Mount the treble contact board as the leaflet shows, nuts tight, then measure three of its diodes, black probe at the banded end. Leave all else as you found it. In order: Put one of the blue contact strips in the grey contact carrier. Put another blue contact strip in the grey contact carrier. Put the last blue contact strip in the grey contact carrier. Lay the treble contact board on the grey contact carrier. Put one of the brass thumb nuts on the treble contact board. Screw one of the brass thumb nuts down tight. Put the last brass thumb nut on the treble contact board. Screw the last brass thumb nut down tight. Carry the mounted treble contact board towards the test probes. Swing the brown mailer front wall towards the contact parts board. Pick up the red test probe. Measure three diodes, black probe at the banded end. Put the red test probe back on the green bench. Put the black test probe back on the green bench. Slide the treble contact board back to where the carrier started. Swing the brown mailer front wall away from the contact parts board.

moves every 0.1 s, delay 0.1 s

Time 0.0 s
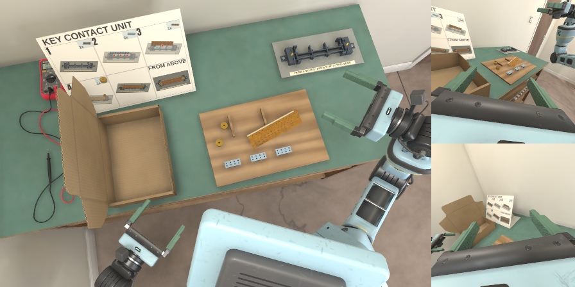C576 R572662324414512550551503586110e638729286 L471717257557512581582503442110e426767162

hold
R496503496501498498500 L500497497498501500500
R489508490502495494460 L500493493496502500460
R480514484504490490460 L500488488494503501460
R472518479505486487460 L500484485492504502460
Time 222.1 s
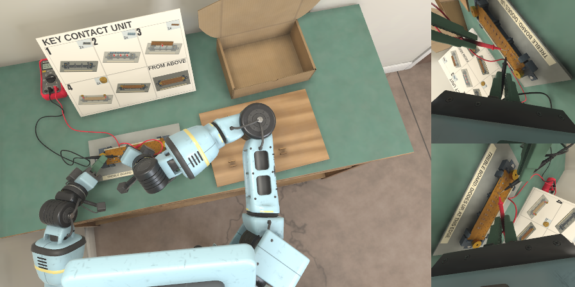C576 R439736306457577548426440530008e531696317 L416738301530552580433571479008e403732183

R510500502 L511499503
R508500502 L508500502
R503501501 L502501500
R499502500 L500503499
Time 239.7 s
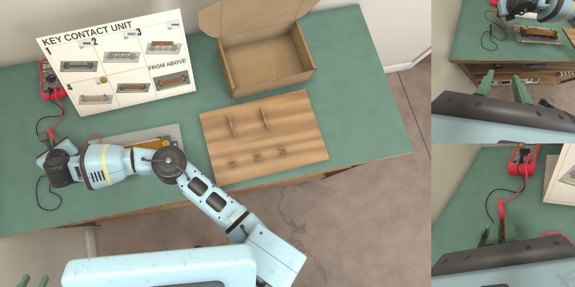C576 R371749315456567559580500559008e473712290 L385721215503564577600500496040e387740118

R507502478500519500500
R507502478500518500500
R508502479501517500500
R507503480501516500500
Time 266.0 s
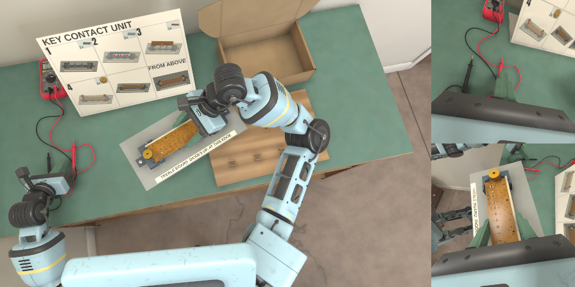C576 R481697307445576465445499583053e569704310 L384742300504565576598484509000e403727185

L500518514501499497500
L499517506
L500514501
L500509499500500500500
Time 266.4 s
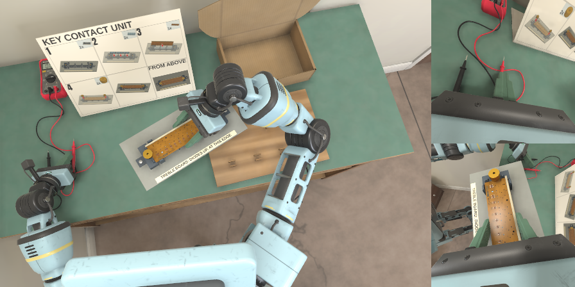C576 R481697307445576465445499583053e569704310 L384751305506564576597480510000e411725192

hold
hold
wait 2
L500500498
L500501498
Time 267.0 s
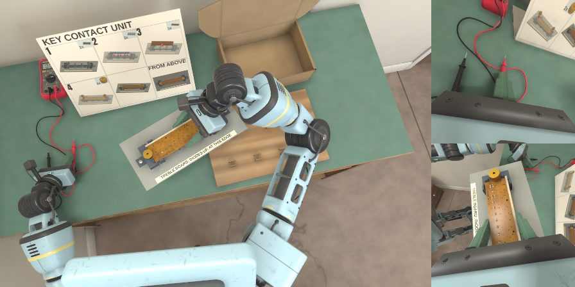C576 R481697307445576465445499583053e569704310 L384752305506564576597479510000e411725192

L500501499
L500500499
L501500499
L500501499
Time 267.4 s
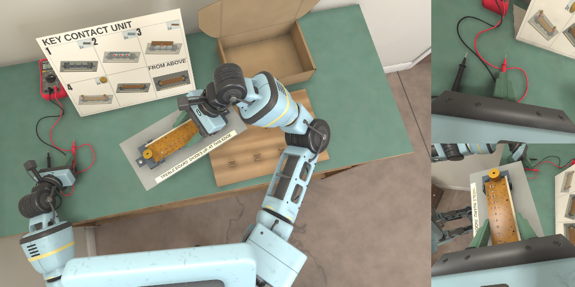C576 R481697307445576465445499583053e569704310 L384753305506564576597479510000e411726192

L500501499
L500501499
L500499499
hold
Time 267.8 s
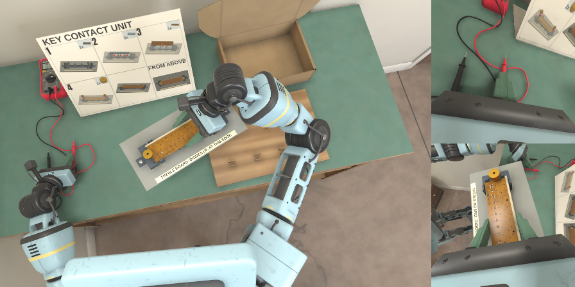C576 R481697307445576465445499583053e569704310 L383753305506564576597479510000e411726192

hold
hold
hold
hold
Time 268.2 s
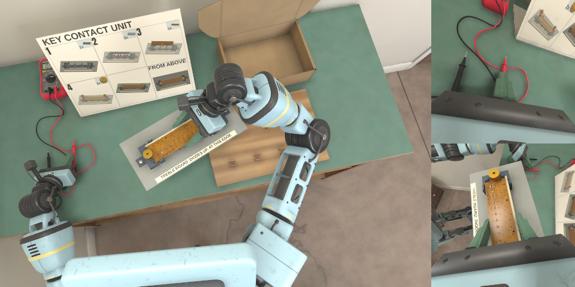C576 R481697307445576465445499583053e569704310 L384753305506564576597479510000e411725193

hold
hold
L501500499
L501500499500500505500
L501499499499500510500
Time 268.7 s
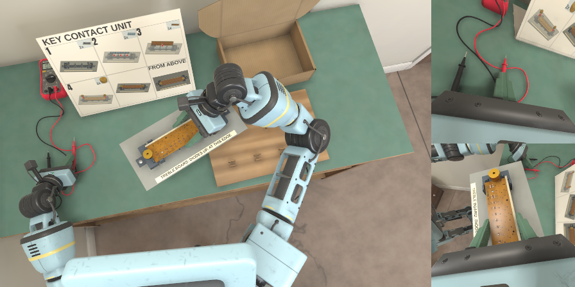C576 R481697307445576465445499583053e569704310 L384753305504565576598483510000e411726192

L502499499499500513500
L502499499499500515500
L502499498499500515500
L502499499499500515500
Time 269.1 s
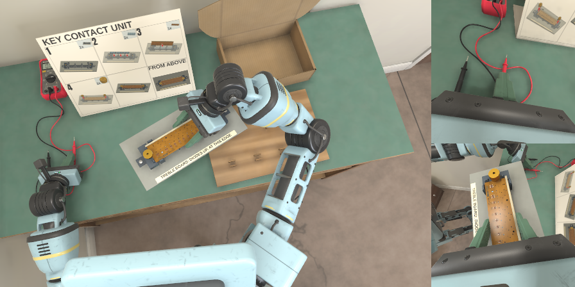C576 R481697307445576465445499583053e569704310 L384753305491566575599501510000e409728190

L502499499499500516500
L502499499498500516500
L501499499499500513500
L501499499499500509500
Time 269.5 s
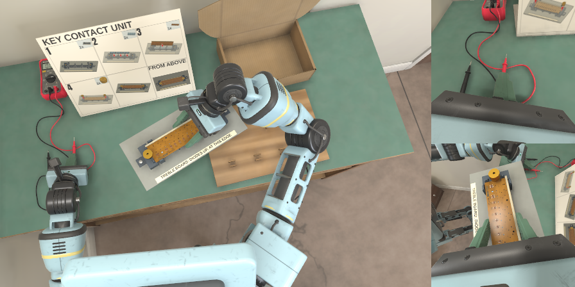C576 R481697307445576465445499583053e569704310 L385753305476564573596525510000e408729189

L501499499500500505500
hold
hold
hold
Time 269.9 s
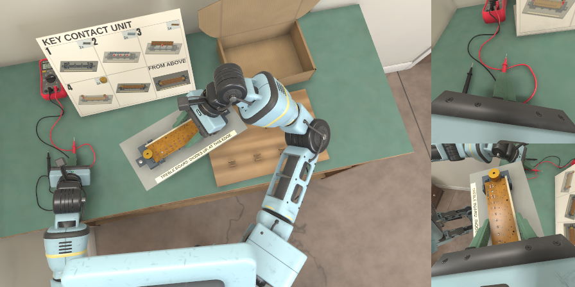C576 R481697307445576465445499583053e569704310 L385753305472562573595531510000e408730189

L500493499500500500540
L500487497
L501480491500500499500
L500476484500500498500
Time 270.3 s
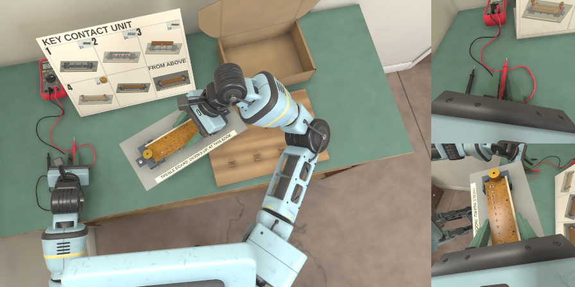C576 R481697307445576465445499583053e569704310 L385750305472562573595531510025e408728189

R502493499 L499470477500501498500
L499469472500502497500
L499472464500502496500
L500478457500502496500
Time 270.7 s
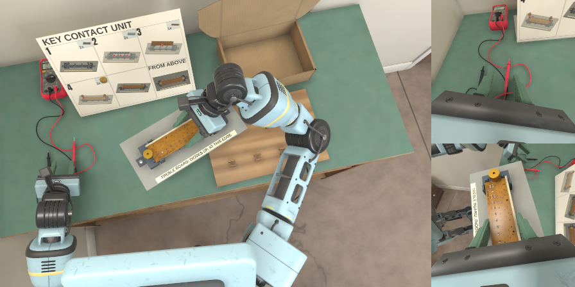C576 R482697307445576465445499583053e569704310 L385737294476563574596527508040e400726182

L499485452501502495500
L499490450501502495500
L499492450500502495500
L500492449500503494500
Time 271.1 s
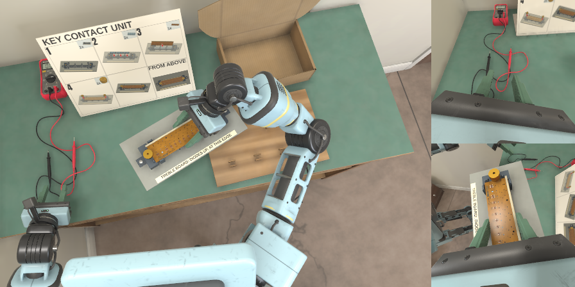C576 R482697307445576465445499583053e569704310 L385730271483564575598520505040e389730161

L500492448500503494500
L499493449500503495500
L499493449500503495500
L499492449500503494500
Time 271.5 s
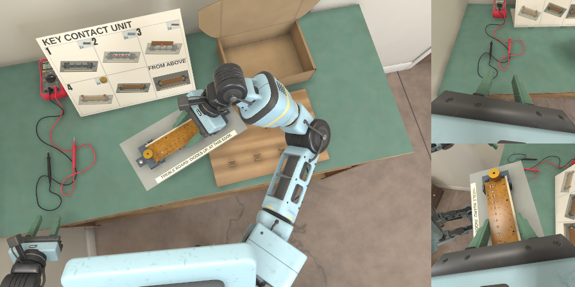C576 R482697307445576465445499583053e569704310 L385727252490564576599513502040e385732146

L499492448500502494500
L500492449500502495500
L500492451500503495500
L499492454500503495500
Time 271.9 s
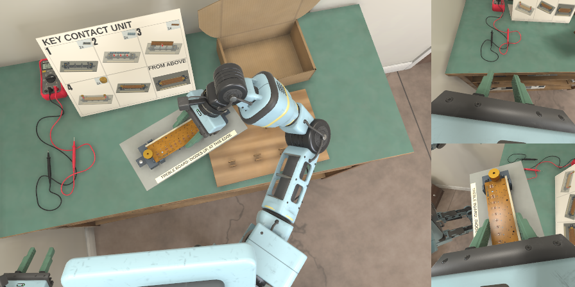C576 R482697307445576465445499583053e569704310 L385723227498564576600505498040e384733122

L499494462500502496500
L500496472500501497500
L500498484500501498500
L500499495
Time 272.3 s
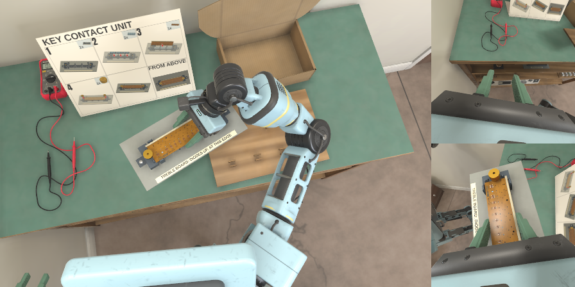C576 R482697307445576465445499583053e569704310 L385721215503564577600500496040e386732110

hold
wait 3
L500500498
hold
hold
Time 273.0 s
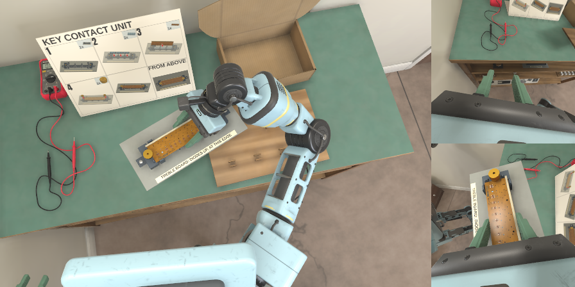C576 R482697307445576465445499583053e569704310 L385722215503564576600500496040e386732110

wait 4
B500499499
B499498499
B499497499
hold
B499498499
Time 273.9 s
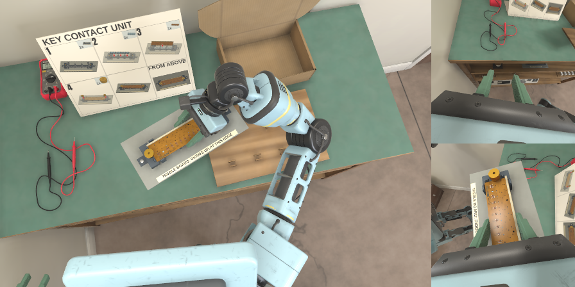C576 R483697307445576465445499584053e570704311 L386722216503564576600500496040e387732111

B499497498
B499496498
B499496498
B499496498
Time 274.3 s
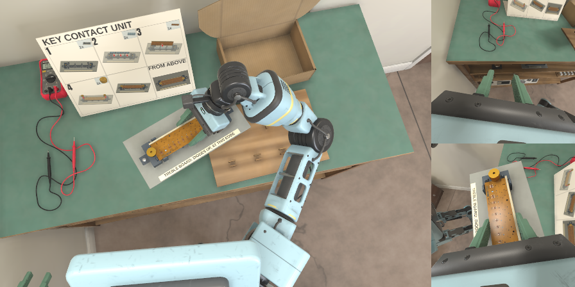C576 R484697308445576465445499584053e572704311 L387722217504564576600500495040e387732113

B499496498
B498496498
B498496498
B499495497
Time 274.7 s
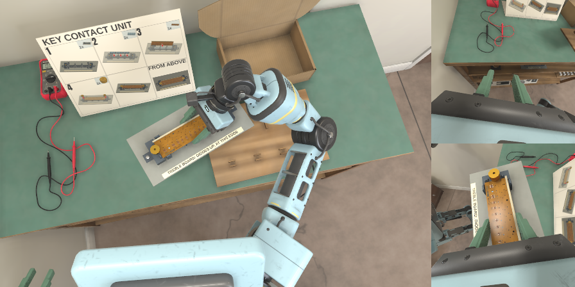C576 R486697310445576466446499584053e574704312 L389722219504564576600500495040e389732115

B499495497
B498495497
B498495498
B498495498
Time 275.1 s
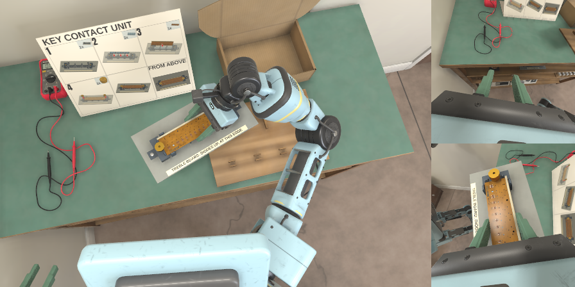C576 R489697311445576466447499585053e577704313 L391722222505564576600500494040e390732117

B499495497
B499495497
B498495498
B498495498
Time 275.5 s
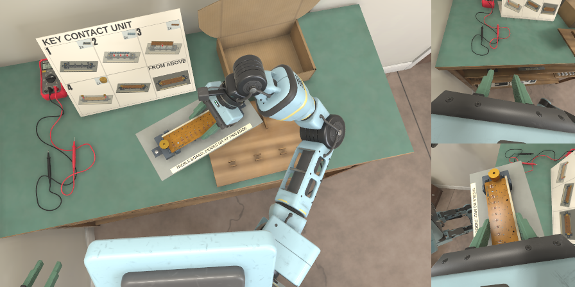C576 R492697313444576467447499585053e580704314 L393722224505564576600500493040e391732120

B499495497
B499495497
B498495498
B498496498
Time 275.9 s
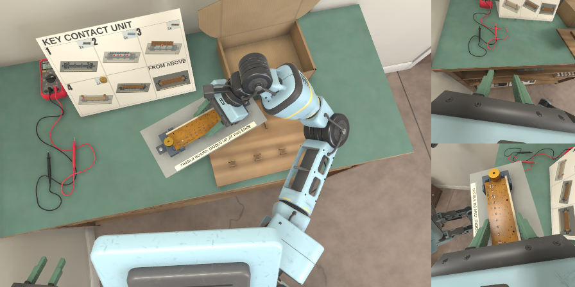C576 R496697315444576467448499585053e584704315 L396722227506564576600500492040e393732123

B499496498
B499496498
B499496498
B499497498
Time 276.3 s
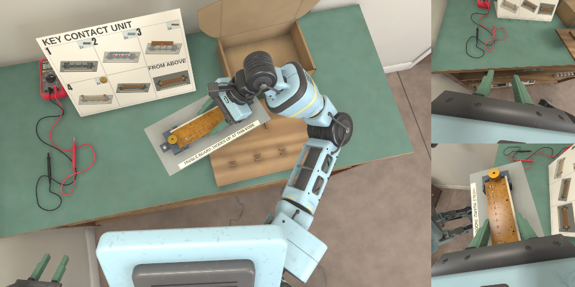C576 R498697316444576467449499586053e586704316 L397722229507564576600500491040e394732124

B499497498
B499497499
B499498499
B499498499
